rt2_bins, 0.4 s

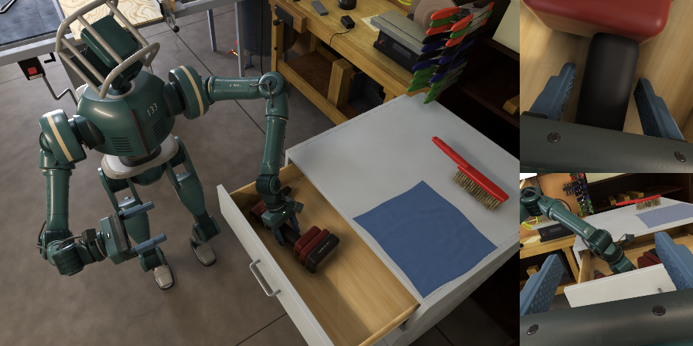R 508 -86 1215, 10 99 7, 100 -10 0, 92. L 585 277 924, 45 11 -89, 23 -97 0, 60. Camera 1069 -119 2012, -54 32 -78, 53 85 -1

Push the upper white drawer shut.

0 128 128 128 128 128 128 41 127 126 175 126 128 121 209
